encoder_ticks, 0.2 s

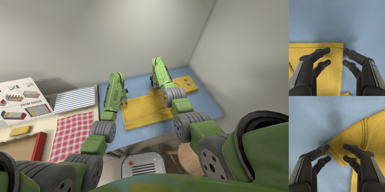R joints -1 43 16 30 145 109 -39, 665 -186 817, 0 0 -100, -100 -9 0, 33, tips 18 -25 147, 18 24 147, -18 25 147, -18 -25 147. L joints -12 11 38 53 135 127 -28, 562 92 817, 0 0 -100, 100 9 0, 33, tips 19 24 147, 18 -25 147, -18 -24 147, -18 24 147. Torso joints 702. Base. Head -8 56. Camera 105 -10 1536, 55 -8 -83, -14 -99 0
2034,2538,2230,2394,3698,3283,1608,33,18,-25,147,18,24,147,-18,25,147,-18,-25,147,1908,2177,2481,2648,3580,3499,1731,33,19,24,147,18,-25,147,-18,-24,147,-18,24,147,702,0,0,2048,1957,2686

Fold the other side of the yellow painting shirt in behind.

2033,2547,2210,2389,3709,3260,1620,33,18,-25,147,18,25,147,-18,25,147,-18,-25,147,1907,2173,2468,2654,3592,3479,1744,33,19,25,147,18,-25,147,-18,-24,147,-18,24,147,702,0,0,2048,1955,2686
